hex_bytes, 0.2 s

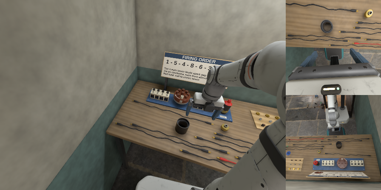R 276 482 375, 0 100 0, 98 0 -21, 110. Base. Camera 755, 0 68 73, 100 0 0

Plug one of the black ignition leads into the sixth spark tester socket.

8027FF9328008008000007FB800800
